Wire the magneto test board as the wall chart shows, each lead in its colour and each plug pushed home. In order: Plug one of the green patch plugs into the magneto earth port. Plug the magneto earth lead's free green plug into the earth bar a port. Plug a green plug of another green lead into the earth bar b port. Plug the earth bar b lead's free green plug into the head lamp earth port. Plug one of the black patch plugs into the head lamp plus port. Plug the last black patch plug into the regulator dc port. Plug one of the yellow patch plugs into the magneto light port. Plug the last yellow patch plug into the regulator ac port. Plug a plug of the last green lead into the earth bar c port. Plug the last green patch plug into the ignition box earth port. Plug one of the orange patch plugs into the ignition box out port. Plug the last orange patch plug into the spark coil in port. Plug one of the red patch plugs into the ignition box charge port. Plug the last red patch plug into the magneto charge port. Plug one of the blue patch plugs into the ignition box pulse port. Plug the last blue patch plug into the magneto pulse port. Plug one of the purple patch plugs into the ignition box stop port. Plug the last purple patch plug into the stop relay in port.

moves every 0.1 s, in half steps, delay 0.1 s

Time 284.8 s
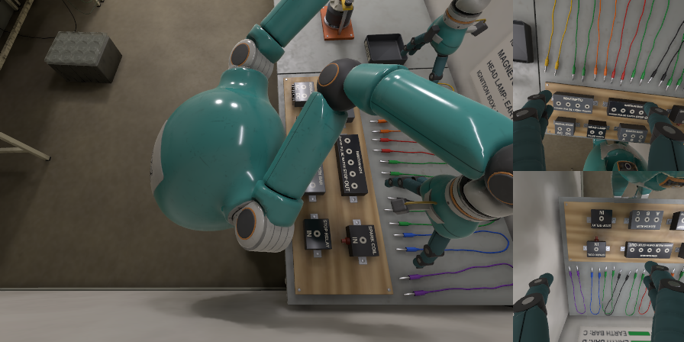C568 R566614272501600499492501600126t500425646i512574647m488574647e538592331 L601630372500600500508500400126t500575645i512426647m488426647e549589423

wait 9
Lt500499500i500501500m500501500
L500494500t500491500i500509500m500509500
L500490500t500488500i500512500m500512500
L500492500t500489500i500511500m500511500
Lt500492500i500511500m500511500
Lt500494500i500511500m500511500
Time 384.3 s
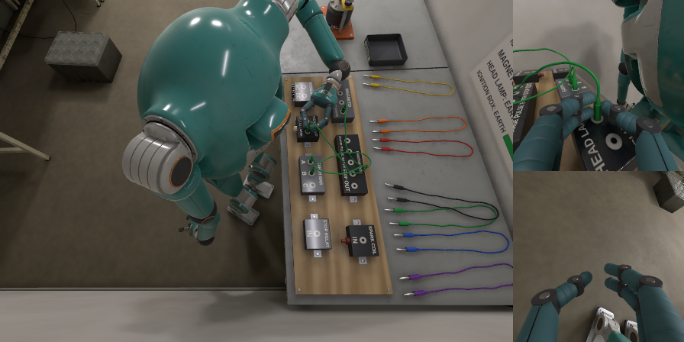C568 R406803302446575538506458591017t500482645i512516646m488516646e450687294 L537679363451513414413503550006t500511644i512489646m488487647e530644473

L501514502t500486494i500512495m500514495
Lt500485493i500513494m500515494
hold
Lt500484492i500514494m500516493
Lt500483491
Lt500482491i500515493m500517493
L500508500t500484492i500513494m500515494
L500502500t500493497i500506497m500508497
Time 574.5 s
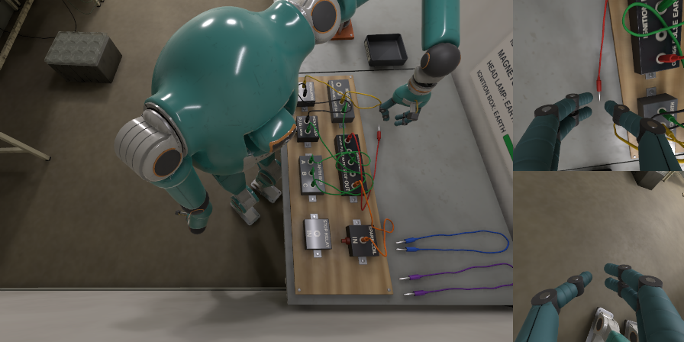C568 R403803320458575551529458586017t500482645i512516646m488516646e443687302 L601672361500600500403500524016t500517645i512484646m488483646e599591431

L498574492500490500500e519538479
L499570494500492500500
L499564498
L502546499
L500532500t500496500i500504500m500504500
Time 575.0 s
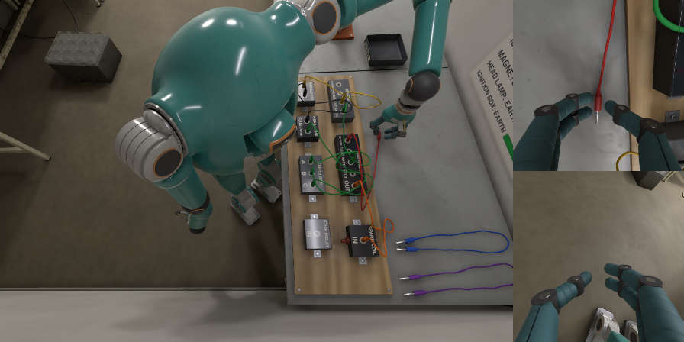C568 R403803320457575551529458586017t500482645i512516646m488516646e444687302 L600689359499600501402499517016t500517645i512484646m488483646e602600427

L500522500
L500518500t500496500i500504500m500505500
L498516501t500496500i500504500m500505500
Li500504500
Lt500501500i500504500m500499500
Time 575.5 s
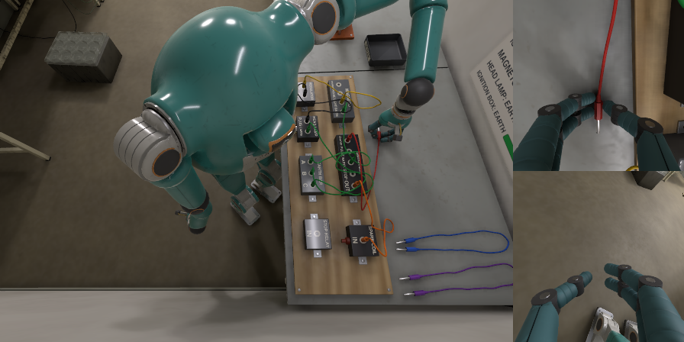C568 R402803321458575551529458586017t500482645i512516646m488516646e443687302 L600693359500600500402500517010t500514645i512488646m488487646e603602427

Li500504500m500499500
Lt500495499i500503499m500504499
Lt500485494i500510496m500511496
Lt500477489i500516492m500517492
L503510501t500480491i500514494m500515494
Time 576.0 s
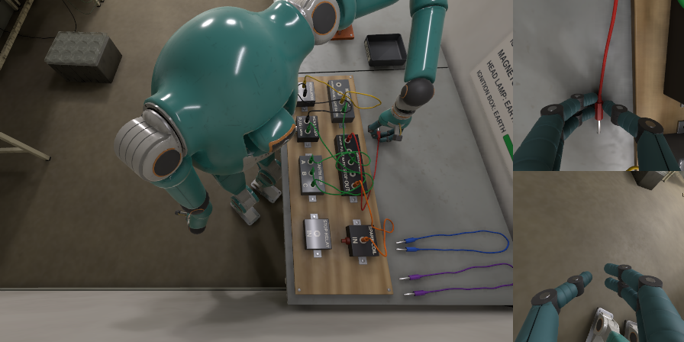C568 R402803321458575551529458586017t500482645i512516646m488516646e443687302 L600693359499600500402499518005t500513644i512491646m488489646e603602427

L503502501t500483493i500512495m500513495
L504488498t500485494i500511496m500512496
L511474495i500510496m500511496
L527462482t500486494
L543454469t500487494
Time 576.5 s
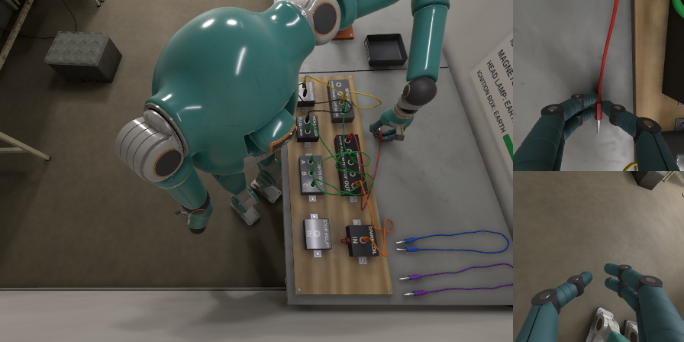C568 R403803320458575551529458586017t500482645i512516646m488516646e444687302 L601691358499600500402499517005t500512644i512491646m488489646e603601427

L565452456i500510496
L585450446m500511496
L593448441
L596442446499498498500
L590428461e515490454
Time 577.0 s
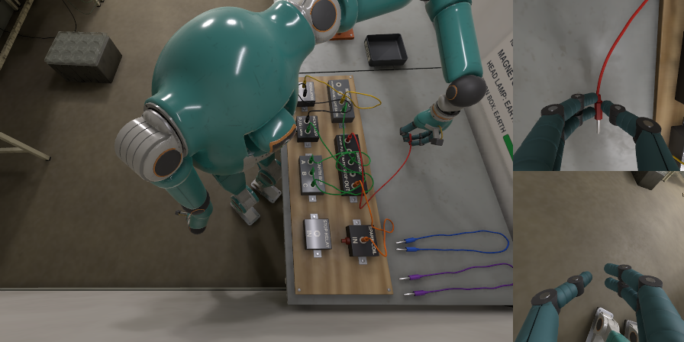C568 R403803320458575551529458586017t500482645i512516646m488516646e444687302 L622676345499600500402499517005t500512645i512491646m488489646e608602415

L579416480500502500500e510478466
L555410506497508508500e503474487
L530410527496514518500e496472506
L506422542491524527500e493474517
L490442546487532536500e495484516
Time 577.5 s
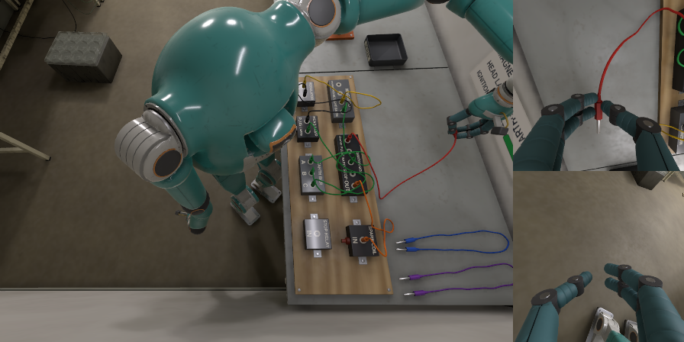C568 R403803320458575551529458586017t500482645i512516646m488516646e443687302 L637653344490599498404491525005t500512645i512491646m488489647e608596413

L480456548485534541500
L473466548483534542500
L466470549478534540500
L461478551475532540500
L456484554475530540500
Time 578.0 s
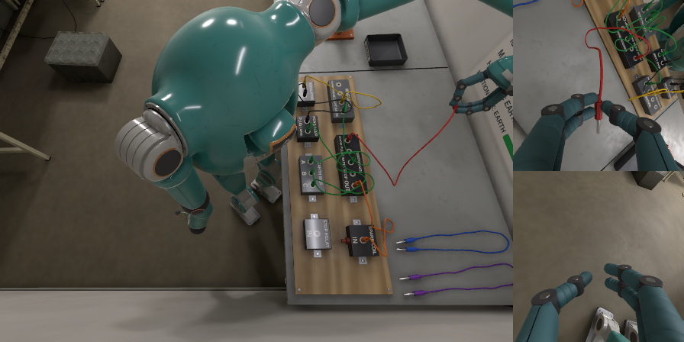C568 R403803320458575551529458586017t500482645i512516646m488516646e443687302 L631643356456589491422467554005t500512645i512491646m488489647e606595417

L451488554473528539500
L447494554470526538500
L443500556471524535500
L439506556471522535500
L437510557468518534500
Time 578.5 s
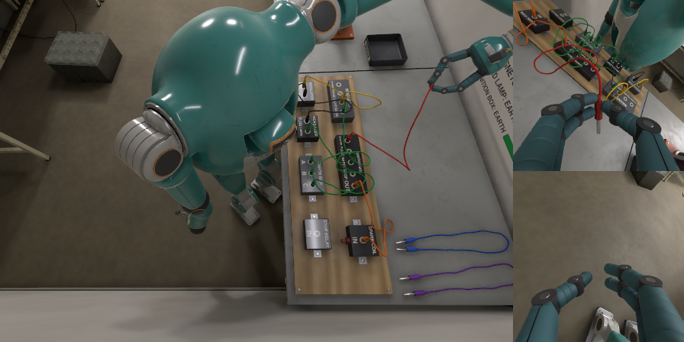C568 R403803320458575551529458586017t500482645i512516646m488516646e443687302 L616640371425565486452463580005t500512645i512491646m488489647e602595427

L435516558467516532500
L433520557468514530500
L427526560470512529500
L427530560472510528500
L425536561471508526500
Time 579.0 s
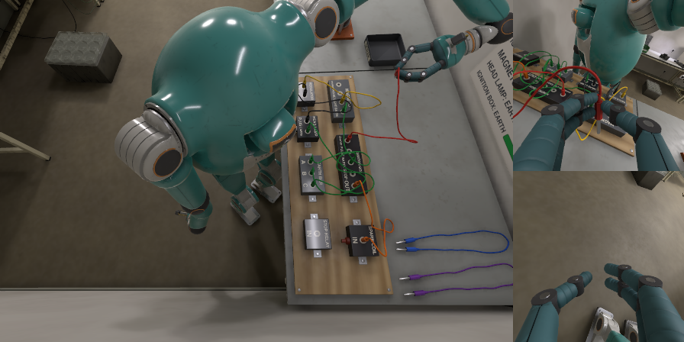C568 R403803320458575551529458586017t500482645i512516646m488516646e443687302 L596644388407533482475480595005t500512645i512491646m488489647e595591438

L426542562470508524500
L430548561472506523500
L435554558475504522500
L447556550481502516500
L457554540488502511500e505532504
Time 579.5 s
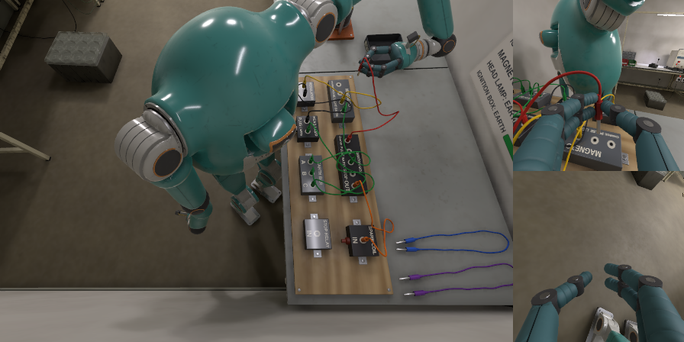C568 R403803320458575551529458586017t500482645i512516646m488516646e443687302 L577656405402506482482500598005t500512645i512491646m488489647e593596441

L471548531
L483538520
L492522511
L497508504
hold
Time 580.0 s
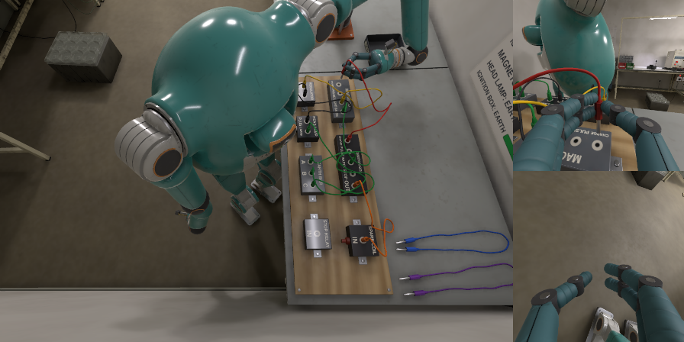C568 R403803320458575551529458586017t500482645i512516646m488516646e443687302 L571666411402502482482503598005t500512645i512491646m488489647e593601442

hold
hold
hold
hold
L506516499497500499500
L511530499496500500500
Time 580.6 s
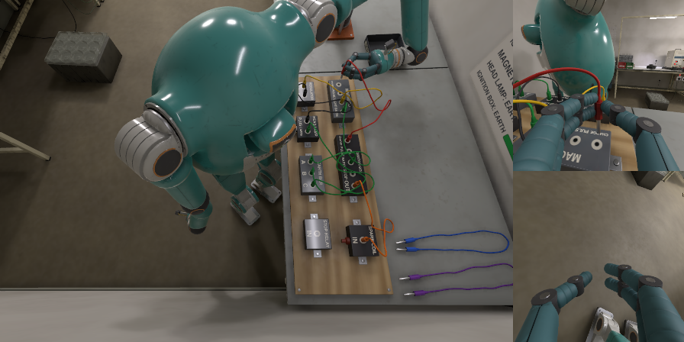C568 R403803320458575551529458586017t500482645i512516646m488516646e443687302 L571666410402503482482503598005t500512645i512491646m488489647e593601442

L504528498
L495520498
L491516500499500498500
L494512501
L498508501
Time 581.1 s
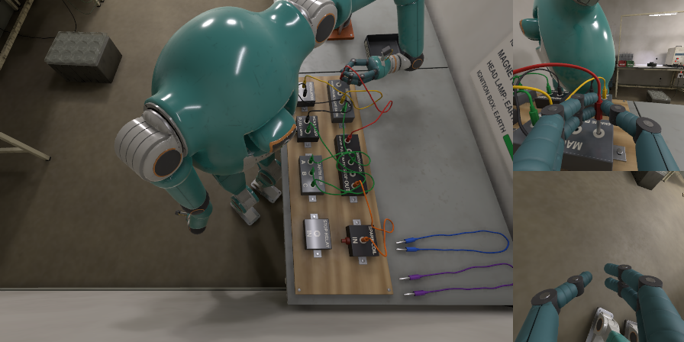C568 R403803320458575551529458586017t500482645i512516646m488516646e443687302 L571672410402503482482505598005t500512645i512491646m488489647e594607441

L503508501
L502510499
L502510499
hold
L500502500
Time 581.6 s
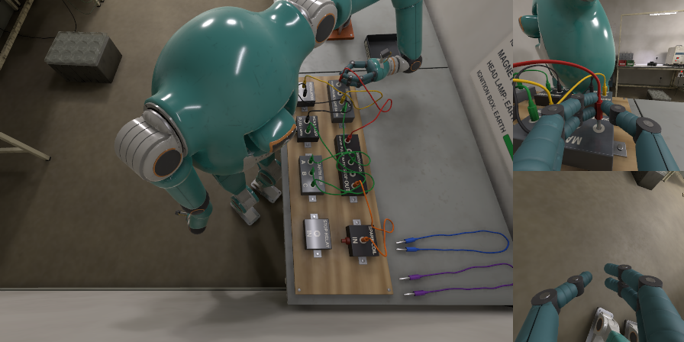C568 R403803320458575551529458586017t500482645i512516646m488516646e443687302 L571674410402503482482505598005t500512645i512491646m488489647e594609441

hold
hold
L500500500499500498500t500485493i500511495m500512494
L500500500498500496500t500483492i500513494m500514494
hold
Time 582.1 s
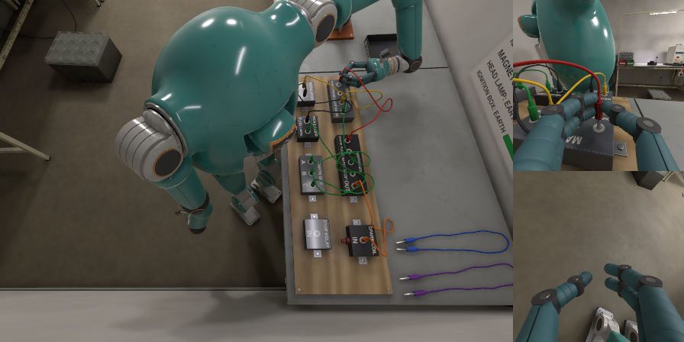C568 R403803320458575551529458586017t500482645i512516646m488516646e443687302 L571675410402504482482506598004t500512645i512491646m488489646e594609441

L501502502m500514494
L501504502
L500506500
hold
L500504500
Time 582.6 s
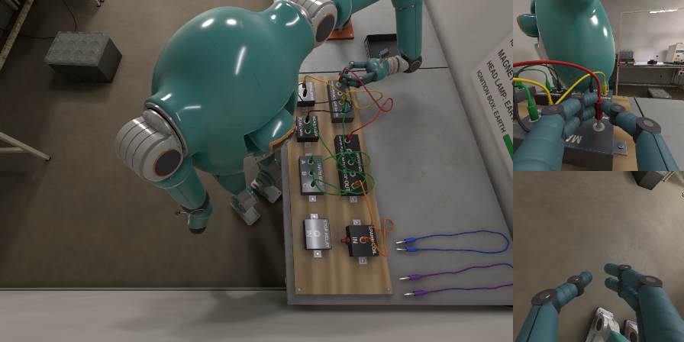C568 R403803320458575551529458586017t500482645i512516646m488516646e443687302 L571675410402504482482506598004t500512645i512491646m488489646e594609441

L500506500
hold
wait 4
Lt500488494i500509496m500510495
Lt500497499i500500499m500502499
Lt500503501i500495501m500496500
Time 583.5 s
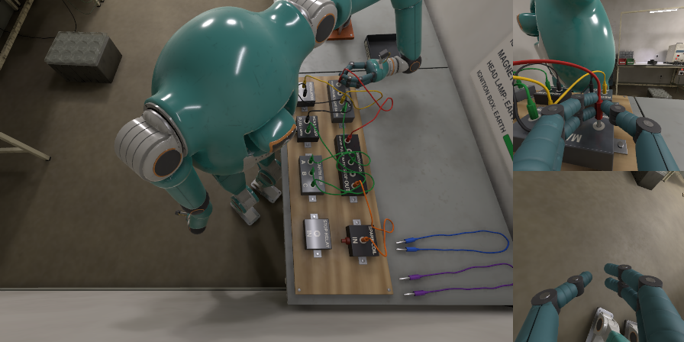C568 R403803320458575551529458586017t500482645i512516646m488516646e443687302 L571676410402504482482506598005t500512645i512491646m488489646e594610441

Lt500504501i500494501m500496500
Lt500504501m500497500
L500500500502500499500
L496492500504500491500t500501500i500499500
L494484501509500482500t500495500i500505500m500504500
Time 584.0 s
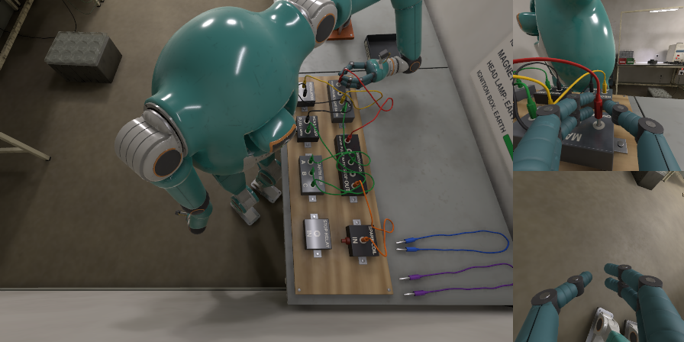C568 R403803320457575551529458586017t500482645i512516646m488516646e443687302 L571676410402505482482506598014t500516646i512485647m488485647e594607441

L496488500506500486500t500494500i500506500m500505500
L498498501i500506500m500505500
L500504500t500499500i500506500m500500499
L500504500t500492497i500506498m500507498
Lt500478489i500517492m500518493
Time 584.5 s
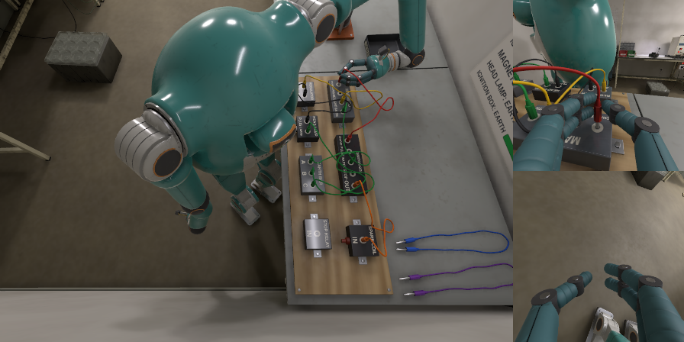C568 R403803320458575551529458586017t500482645i512516646m488516646e443687302 L570674410403513482483504598008t500513646i512490648m488487647e593603442

L500504500t500466479i500526485m500527487
L500506500t500464475i500529483m500529484
L500508500m500529484
L500512500
L502516499
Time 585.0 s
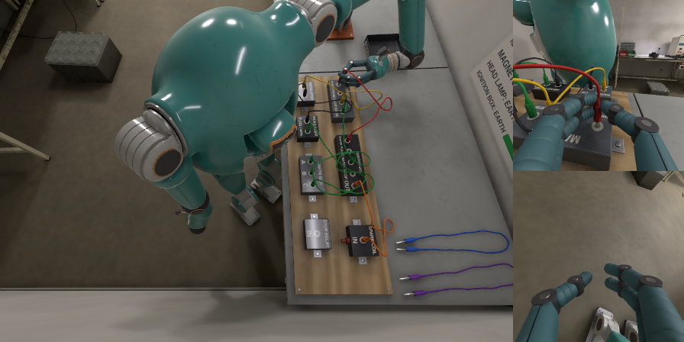C568 R403803320458575551529458586017t500482645i512516646m488516646e443687302 L570675410403513482483504598004t500510645i512491647m488488647e594604442

L500520500t500466477
L498522501
L500520500
L500518500
L500516500
